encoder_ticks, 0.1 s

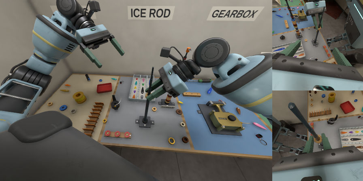R joints 111 14 -68 92 111 -78 -41, 436 92 245, -33 60 -73, 88 47 0, 27. L joints 97 55 -30 94 126 -104 -50, 468 274 338, -14 -76 -63, -98 18 -1, 110. Torso joints 363. Base. Head 26 46. Camera 202 35 505, 63 30 -72, 44 -90 0
3315,2207,1278,3094,3306,1164,1578,27,3149,2671,1706,3117,3480,869,1483,110,363,0,0,2048,2343,2570

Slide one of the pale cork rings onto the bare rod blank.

3296,2211,1270,3100,3292,1174,1569,23,3149,2671,1705,3117,3479,869,1483,110,363,0,0,2048,2343,2569
